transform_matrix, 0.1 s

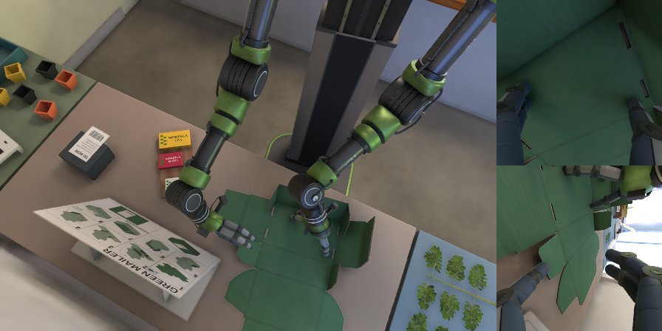R 592 -157 933, 14 88 -46, 6 45 89, 76, tips 0 -50 145, 12 43 146, -12 43 147. L 494 29 876, -1 0 -100, 57 82 -1, 126, tips 0 76 146, 12 -73 147, -12 -73 147. Base. Camera 820 -75 1936, -42 -12 -90, -30 95 1
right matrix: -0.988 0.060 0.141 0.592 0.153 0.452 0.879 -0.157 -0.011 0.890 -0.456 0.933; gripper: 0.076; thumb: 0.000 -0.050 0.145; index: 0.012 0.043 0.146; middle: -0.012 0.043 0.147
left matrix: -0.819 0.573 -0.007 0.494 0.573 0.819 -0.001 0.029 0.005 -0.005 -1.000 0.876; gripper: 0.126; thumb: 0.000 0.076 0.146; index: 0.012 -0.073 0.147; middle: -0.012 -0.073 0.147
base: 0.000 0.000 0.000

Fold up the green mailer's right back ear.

right matrix: -0.988 0.068 0.137 0.590 0.152 0.435 0.888 -0.138 0.001 0.898 -0.440 0.951; gripper: 0.067; thumb: 0.000 -0.042 0.145; index: 0.012 0.044 0.147
left matrix: -0.817 0.577 -0.003 0.492 0.577 0.817 0.004 0.029 0.004 0.001 -1.000 0.868; gripper: 0.116; thumb: 0.000 0.068 0.148; index: 0.012 -0.069 0.148; middle: -0.012 -0.070 0.148
